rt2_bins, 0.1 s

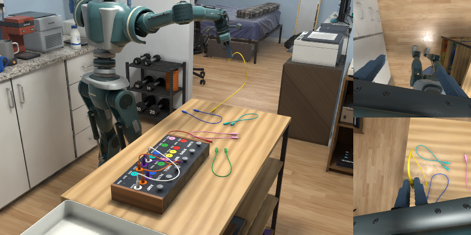R 348 -554 1109, 19 -26 -95, -82 -58 0, 11. L 331 251 1273, 0 0 -100, 0 -100 0, 110. Base. Camera -1278 -1644 1621, 68 61 -41, 67 -74 1

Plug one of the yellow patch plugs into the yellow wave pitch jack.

0 131 124 150 112 117 128 253 128 128 128 128 128 128 0 128 128 128
